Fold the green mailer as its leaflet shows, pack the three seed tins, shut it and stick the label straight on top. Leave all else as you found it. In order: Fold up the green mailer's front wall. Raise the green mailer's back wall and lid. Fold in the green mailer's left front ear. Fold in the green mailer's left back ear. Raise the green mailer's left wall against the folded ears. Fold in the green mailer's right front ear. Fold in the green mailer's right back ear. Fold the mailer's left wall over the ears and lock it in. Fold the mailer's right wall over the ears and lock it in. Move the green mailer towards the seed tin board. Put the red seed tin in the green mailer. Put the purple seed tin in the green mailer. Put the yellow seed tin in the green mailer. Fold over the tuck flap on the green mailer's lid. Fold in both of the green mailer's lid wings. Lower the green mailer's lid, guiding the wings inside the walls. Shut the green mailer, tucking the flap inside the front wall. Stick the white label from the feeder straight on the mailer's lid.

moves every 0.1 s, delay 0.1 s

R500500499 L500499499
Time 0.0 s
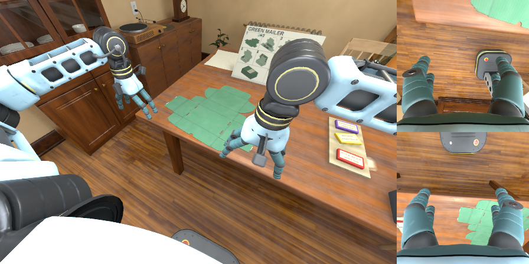C549 R534576298500600500409500541112t519434631i519566631m481566631r481434631e601532262 L444586357500600500591500459112t519566631i519434631m481434631r481566631e395543299 E525549

R500497499 L500496499
R501490499e500491500 L500489499e501490501
R501480498e500482500 L501480498e501482501
R501474498e500475500 L501474498e501474501
R500473498e500474500 L501473498e501473501
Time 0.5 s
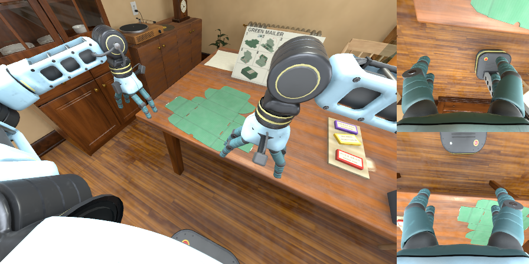C550 R534575298500600500409500541112t519434631i519566631m481566631r481434631e601532262 L444586357500600500591500459112t519566631i519434631m481434631r481566631e395543299 E525549

R500478499e500477501 L500477499e500475501
R500486499 L500486499
hold
hold
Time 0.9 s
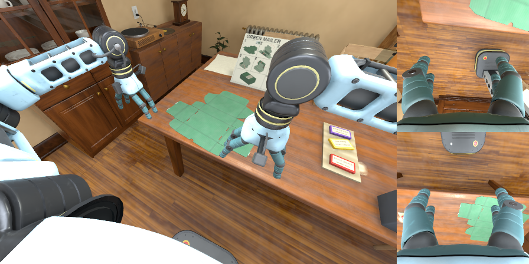C549 R534576298500600500409500541112t519434631i519566631m481566631r481434631e601532262 L444587357500600500591500459112t519566631i519434631m481434631r481566631e395543299 E525549

hold
E493501
E471503
E441505
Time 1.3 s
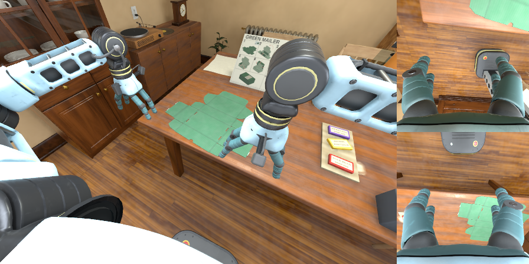C550 R533576298500600500408500540112t519434631i519566631m481566631r481434631e601532263 L442587356500600500592500460112t519566631i519434631m481434631r481566631e394543298 E524549

R501500499 E417508
E412508
E430507
hold
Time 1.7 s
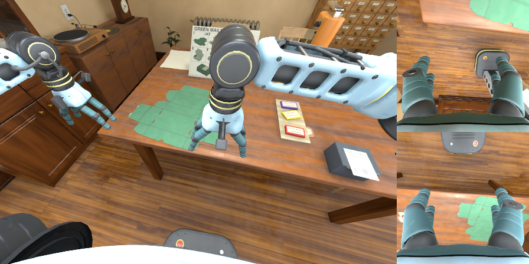C551 R511575305500600500400500509112t519434631i519566631m481566631r481434631e586532293 L406586332500600500600500491112t519566631i519434631m481434631r481566631e379543261 E506551

hold
hold
hold
hold
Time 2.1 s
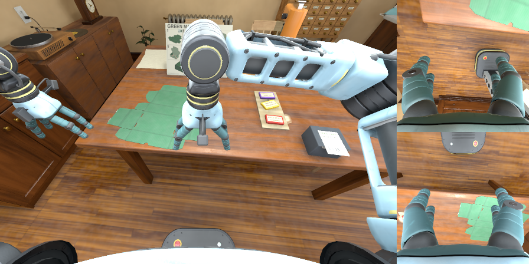C552 R504575306500600500400500499112t519434631i519566631m481566631r481434631e579532301 L397586322500600500600500501112t519566631i519434631m481434631r481566631e376543249 E500552

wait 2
B501503499
B506510494
B513521488
B519532482
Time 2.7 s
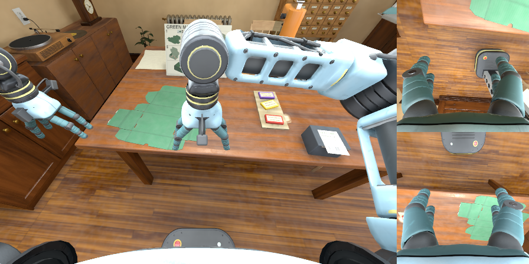C552 R503575306500600500400500499112t519434631i519566631m481566631r481434631e578532302 L396585322500600500600500501112t519566631i519434631m481434631r481566631e376543248 E500552

B525542477
B530550473
B533554470
B534556469
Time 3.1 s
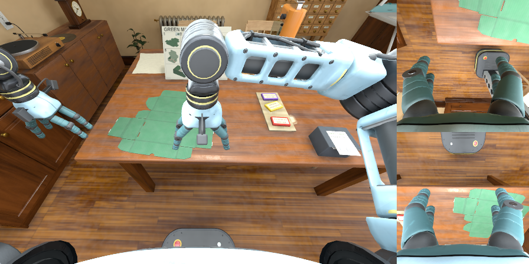C552 R504575306500600500400500499112t519434631i519566631m481566631r481434631e581532301 L396586322500600500600500501112t519566631i519434631m481434631r481566631e379542246 E500552

B534556469
B532554470
B529548473
B525541477
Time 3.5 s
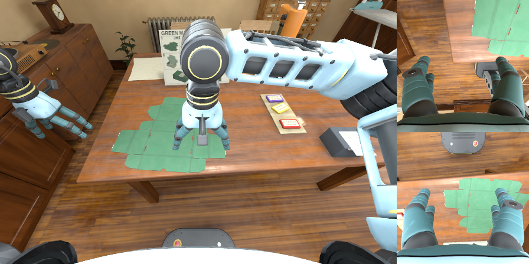C552 R504575306500600500400500499112t519434631i519566631m481566631r481434631e582532300 L397586322500600500600500501112t519566631i519434631m481434631r481566631e379542246 E500552

B519532482
B512522487
B506511494
hold
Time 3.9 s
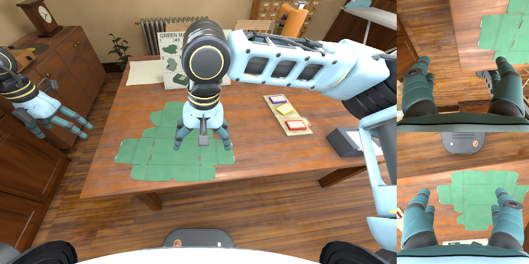C552 R504575305500600500400500499112t519434631i519566631m481566631r481434631e581531300 L397586321500600500600500501112t519566631i519434631m481434631r481566631e378542247 E500552

hold
hold
hold
hold
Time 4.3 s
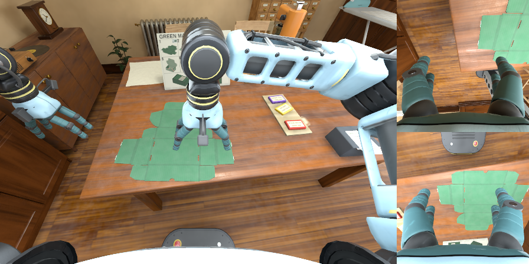C552 R504575306500600500400500499112t519434631i519566631m481566631r481434631e579532301 L397586322500600500600500501112t519566631i519434631m481434631r481566631e376543249 E500552

hold
hold
hold
L502499499
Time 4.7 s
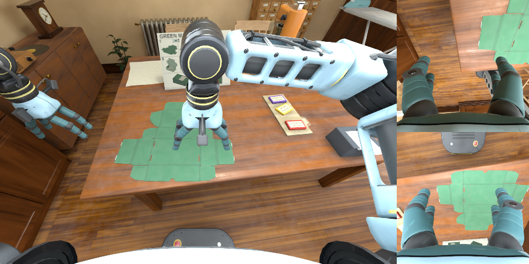C552 R504575306500600500400500499112t519434631i519566631m481566631r481434631e579532301 L397586322500600500600500501112t519566631i519434631m481434631r481566631e376543249 E500552

L505500501501500498500
L514502504502499494500
L526503508503498487500
L540503513504496480500
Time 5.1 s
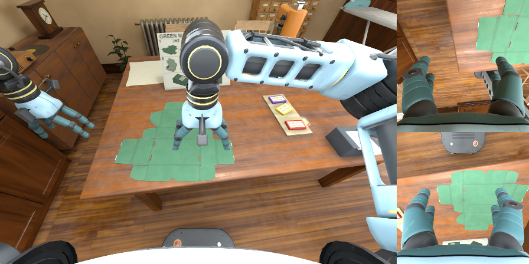C552 R504575306500600500400500499112t519434631i519566631m481566631r481434631e579532301 L399586323504600501600496501112t519566631i519434631m481434631r481566631e376543249 E500552

L553500517505493473500
L566496521505489467500
L575489525503484460500
L580479530501478454500e504498513
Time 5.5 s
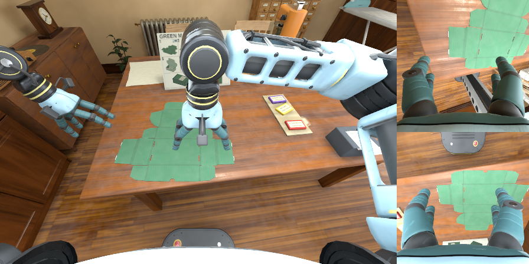C552 R504575306500600500400500499112t519434631i519566631m481566631r481434631e579532301 L418587329534594508593465509112t519566631i519434631m481434631r481566631e377542251 E500552

L579468537498472448500e504498513
L572458546493464444500e504499513
L557452556487457440500e505501515
L537454566479451439500e506502517
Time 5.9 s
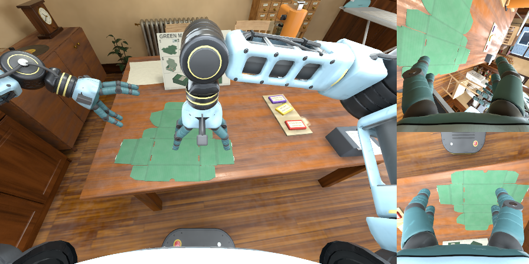C552 R504575306500600500400500499112t519434631i519566631m481566631r481434631e579532301 L445575343576560525550422537112t519566631i519434631m481434631r481566631e378542256 E500552

L512465574472445439500e506503516
L488485578464440441500e507506518
L465514576457435443500e507509517
L450546564450433447500
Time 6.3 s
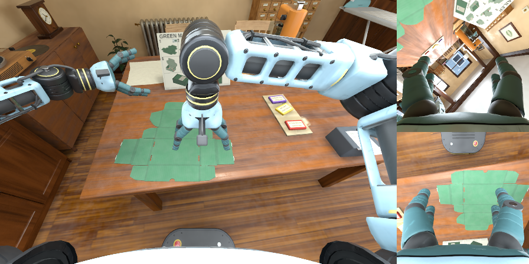C552 R504575306500600500400500499112t519434631i519566631m481566631r481434631e579531301 L449564369575519564459437566112t519566631i519434631m481434631r481566631e381542262 E500552

L441579543443432453500e509509518
L439600518439433458500e510509519
L441603498439433462500e512511522
L447587486442434464500
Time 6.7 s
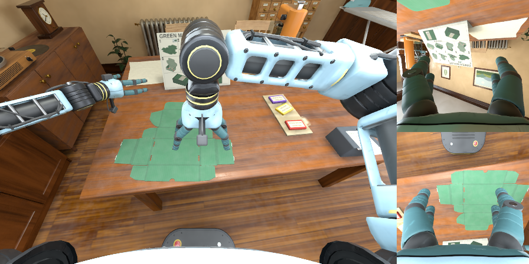C552 R504575306500600500400500499112t519434631i519566631m481566631r481434631e579531301 L428590385526542587404513523112t519566631i519434631m481434631r481566631e383545268 E500552

L460563481447436464500
R501500499 L479540479453440464500
L500523476457446464500
L517512474460453465500
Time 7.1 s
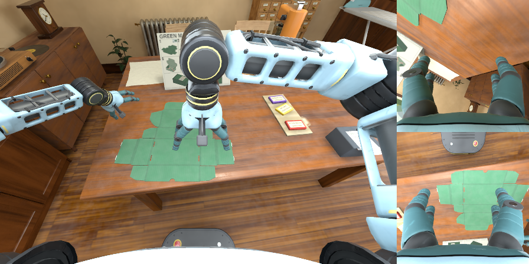C552 R504575305500600500400500499112t519434631i519566631m481566631r481434631e579531301 L414612378500583556432541439112t519566631i519434631m481434631r481566631e388547276 E500552

L529503472462461467500
L535495473465469470500
L537490476469476474500
L534487480475482478500
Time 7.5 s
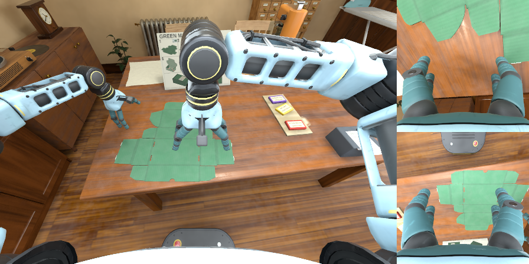C552 R504575305500600500400500499112t519434631i519566631m481566631r481434631e579531301 L423614369518597519482522404112t519566631i519434631m481434631r481566631e395548284 E500552

L529487484480487482500
L521489487486492487500
L513492492492496492500
L506496496496498496500
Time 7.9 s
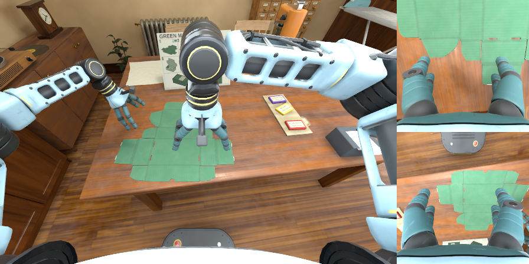C552 R504575305500600500400500499112t519434631i519566631m481566631r481434631e579531301 L433610363536593502499502400112t519566631i519434631m481434631r481566631e399549287 E500552

hold
hold
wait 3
L502499497
hold
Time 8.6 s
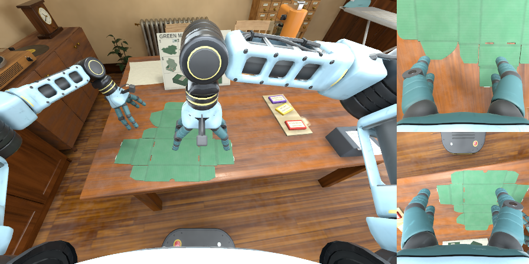C552 R504575305500600500400500499112t519434631i519566631m481566631r481434631e579531301 L434610363538593500500500400112t519566631i519434631m481434631r481566631e399550288 E500552

hold
hold
R503503504499508502500t500503500i500497500m500497500r500503500 L501500499t500497500i500504500m500504500r500496500
R504508510497516503500t500512500i500488500m500488500r500512500 L501502499t500488500i500512500m500512500r500488500
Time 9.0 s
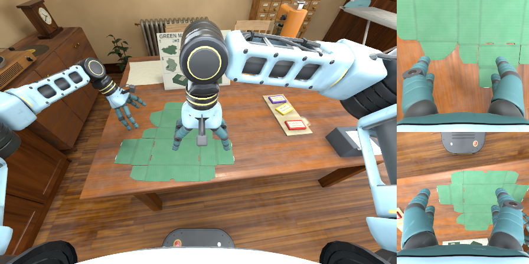C552 R504575305500600500400500499112t519434631i519566631m481566631r481434631e579531301 L434610363538593500500500400112t519566631i519434631m481434631r481566631e399550288 E500552

R506513516496522504500 L501504499t500488500i500512500m500512500r500488500
R508516520495523504500t500511500i500489500m500489500r500511500 L501505499t500489500i500511500m500511500r500489500
R509518525496523505500t500511499i500490499m500490499r500510499 L501505499t500489500i500511500m500511500r500489500
R510521528496523505500t500511500i500489500m500489500r500511500 L501505499t500489500i500511500m500511500r500489500
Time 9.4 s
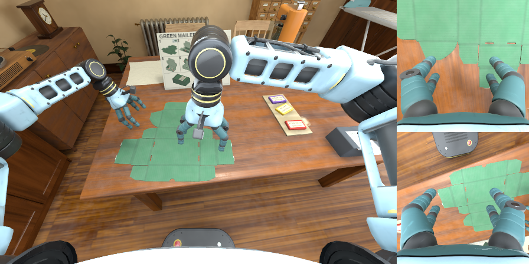C552 R505579310496600496402497521092t519446631i519554632m481554632r481446632e582535301 L434611363538593500500500400092t519554631i519446631m481446631r481554631e399550288 E500552

R510522530496524505500t500511500i500489500m500489500r500511500 L501506499t500489500i500511500m500511500r500489500
R511524530496524505500t500511500i500488500m500488500r500512500 L501507499t500489500i500511500m500511500r500489500
R511524531496524505500t500505500i500490500m500490500r500510500 L500507498t500498500i500503500m500503500r500496500
R510523531497523505500t500505500i500496500m500496500r500504500e508513498 L501508498t500487499i500520498m500520498r500480498
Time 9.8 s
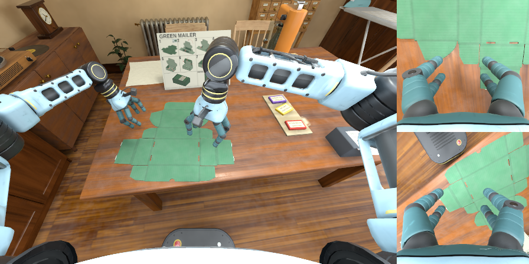C552 R508587320489599492412494547066t519460631i519542631m481542631r481458631e586540300 L434613363538593500500500400066t519540631i519458631m481458632r481542631e399551288 E500552

R511523531496523504500t500501500e506510498 L501508498t500497500i500504500m500504500r500496500
R511523531496523504500t500508499i500490499m500490499r500510499 L501509499t500495499i500507499m500507499r500493499
R511524531496524504500t500501500i500499500m500499500r500501500 L500509499t500503500i500496500m500496500r500504500
R510524531497524505500t500507499i500489498m500489498r500511498 L501509499500500501500
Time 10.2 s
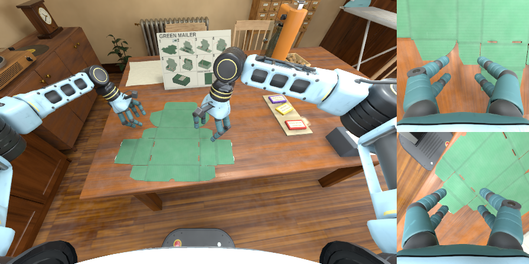C552 R511594331481598491429493570055t519465631i519536631m481536631r481464631e588544299 L434616363538593500500500400050t519533631i519468631m481468631r481532631e399552288 E500552

R510523531497524505500t500497500i500503500m500503500r500497500 L501510499
R510523530497523505500i500503500m500503500r500497500 L501510498r500502500
R510524530496523505500 L500509499
R510524530496523505500 L500508499
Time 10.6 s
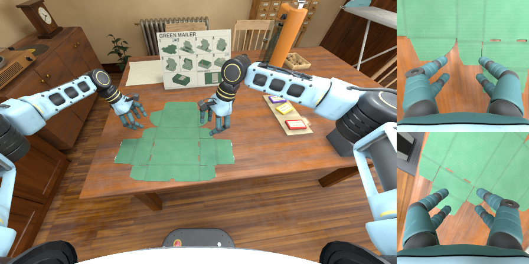C552 R514603342474596492452494587051t519466631i519533631m481533631r481467631e589549299 L434620363537593500500500400054t519535631i519465631m481465631r481535631e400554288 E500552

R510525529496524504500 L500508499
R510526528497524504500 L501507499
R509527527497524504500 L501507498
R508528525497522505500 L501506498
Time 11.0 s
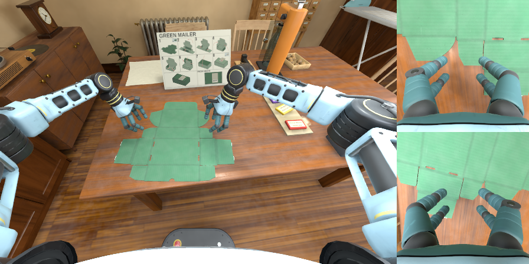C552 R517611353467594495478497598055t519464631i519535631m481535631r481465631e587554300 L434623363537593500500500400054t519535631i519465631m481465631r481535631e401555288 E500552

R506527521498516504500e489513502 L500506499
R505526516499509502500e487510503 L500505499
R503523509 L500505499
R502520504 L501505498
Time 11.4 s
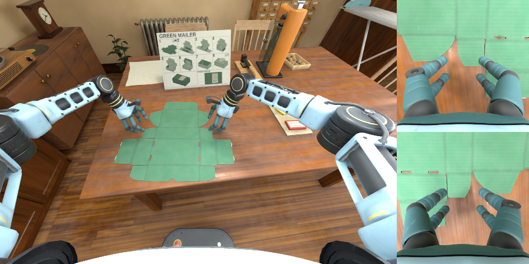C552 R519622361462593499499501600055t519464631i519535631m481535631r481465631e584559300 L434626363537593500500500400054t519535631i519465631m481465631r481535631e401557289 E500552

R500517501 L501507499
R500514500 L501509499
R500513499 L500511499
R501512498 L500511498
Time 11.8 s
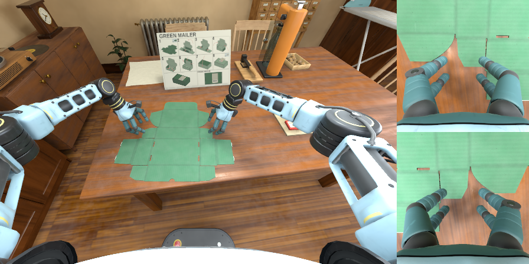C552 R519628363463593500500500600055t519464631i519535631m481535631r481465631e582562300 L434628363537593500500500400054t519535631i519465631m481465631r481535631e402558289 E500552

L500508498
R500503499
hold
L500502500500500500500
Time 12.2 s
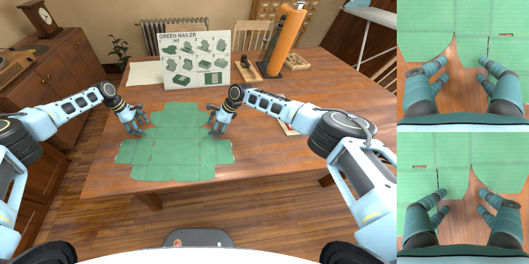C552 R519631363463593500500500600055t519464631i519535631m481536631r481465631e581563301 L434631363537593500500500400054t519535631i519465631m481464631r481535631e402559290 E500552

hold
R500502498 L500502498r500502501
R501500493 L501500492
R501499487r500499501 L501499486e488494491
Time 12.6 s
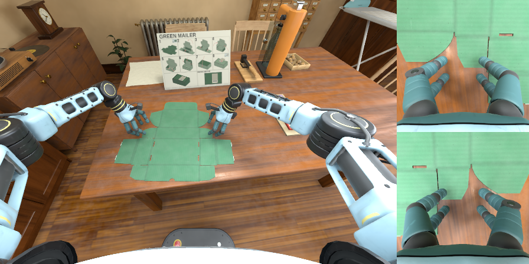C552 R519631363463593500500500600055t519464631i519535631m481536631r481465631e581563301 L434631363537593500500500400054t519535631i519465631m481464631r481535631e402559290 E500552

R500498485500498500500r500498501 L500498480500498500500
R500498487500497500500r500497501 L500498476500496500500
R499499490500495500500 L499499475500495499500r500504500
R499499491500495501500 L499499476500495499500
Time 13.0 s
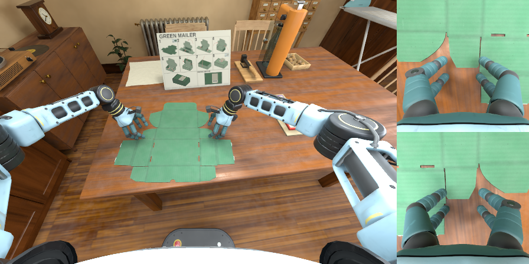C552 R519631359463593499498500600055t519464631i519535631m481536631r481465631e585563299 L434630356536593501503500400054t519535631i519465631m481464631r481535631e397557285 E500552

R498499491500494501500r500500499 L499499475500495499500r500501500
R498499490500494500500 L500499473500495500500
R498499490500494500500 L500499473500495500500
R498498491500495500500 L500497476500495499500
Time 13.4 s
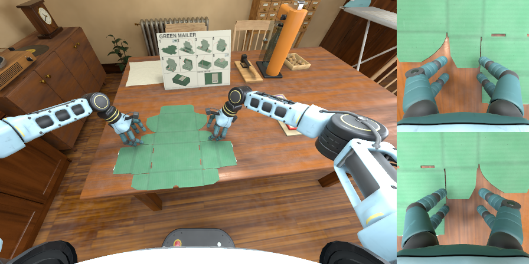C552 R518631356463593497491500600055t519464631i519535631m481536631r481465631e586563299 L433630348537593504509501400054t519535631i519465631m481464631r481536631e390556277 E500552

R498488492501497499500 L501489484500496497500
R496477491503499498500 L506479492500498494500r500499500
R491474477507501495500 L519475494500500490500
R485479459510501493500e519480495 L534477491501501487500e498496497
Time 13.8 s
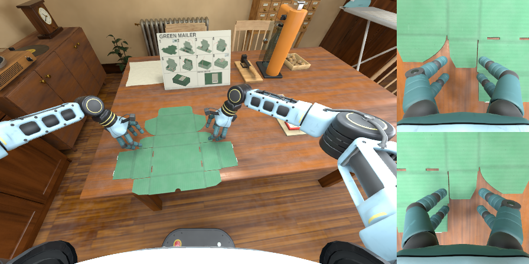C552 R517626353464593498488498599055t519464631i519535631m481536631r481465631e587562298 L434626343540591506513501401054t519535631i519465631m481464631r481536631e385555271 E500552

R480489444512502492500e517481495 L547484485502500485500
R478495436512502492500 L553491482502500484500
R477499433512502492500 L555497481502500484500
R477501432512502491500 L553502482502500484500
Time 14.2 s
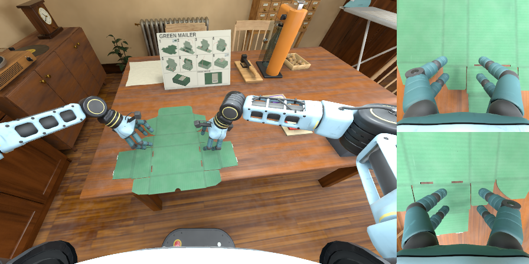C552 R511622335474596512489485598055t519464631i519535631m481536631r481465631e593555297 L450621339555583508513501401054t519535631i519465631m481464631r481535631e384554270 E500552

R477502433512502491500 L542510485502500485500
R477501434512502491500 L529516489501500487500
R477501435512502491500e457502516 L515519493501500491500
R478501437512502491500e448502517 L507517497
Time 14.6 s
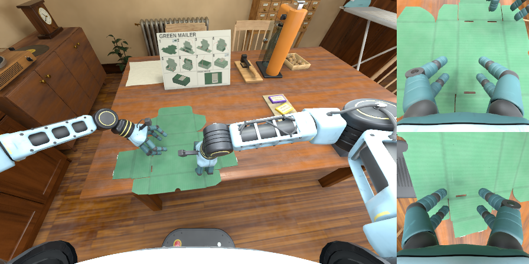C552 R503622313485595527489471595055t519464631i519535631m481536631r481464631e588554300 L464624335568573509513500401054t519535631i519465631m481464631r481535631e385558270 E500552

R481501445511502492500 L502515498
R486501455509502494500 L501513499
R492500472 L501508499
R497500486502501498500
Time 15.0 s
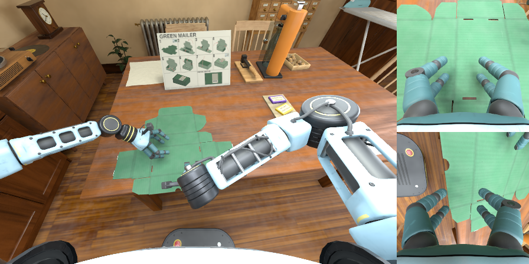C552 R498623295494592540488460591055t519464631i519535631m481536631r481464631e571556304 L465629335570571509513500401054t519535631i519465631m481464631r481535631e386561271 E500552

hold
R500500500 Lr500501500
hold
R500501500
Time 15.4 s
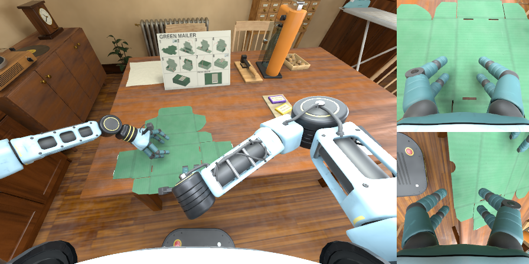C552 R497623294495591541488459591055t519464631i519535631m481536631r481464631e566557305 L465629335570571509513500401054t519535631i519465631m481465631r481536631e386561271 E500552

R499509502
R499517504 Lr500500501
R499522505
R500523504
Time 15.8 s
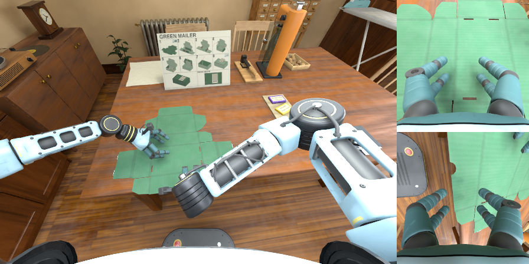C552 R496626295495591540488459591055t519464631i519535631m481536631r481464631e566558305 L465629335570571510513500401054t519535631i519465631m481465631r481536631e386561271 E500552

R499519505
R500515506
R499509508e500500500
R500504509 Lm500499501r500499501
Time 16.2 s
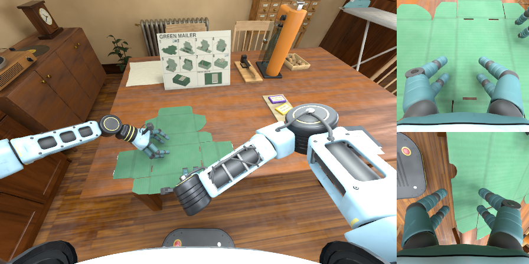C552 R496633296495591540488459591055t519464631i519535631m481536631r481464631e565561304 L465629335570571509513500401054t519535631i519465631m481465631r481536631e386561271 E500552

R500496508
R500488505
R500482505499501500500
R500479507498501500500
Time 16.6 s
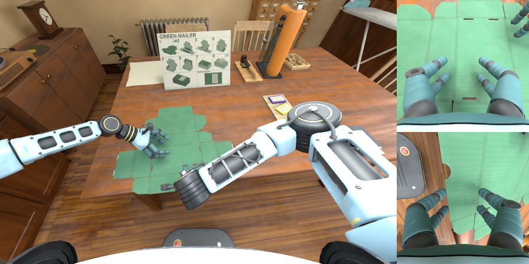C552 R496631299495591540488460591055t519464631i519535631m481536631r481464631e566560305 L465629335570571509513500401054t519535631i519465631m481465631r481536631e386561271 E500552

R499477510497500500500
R499477513495500500500i500498500m500498500
R498478518494500500500t500508499i500491499m500491499r500511499 Lr500500501
R497480521493500499500t500515498i500481496m500481496r500521497
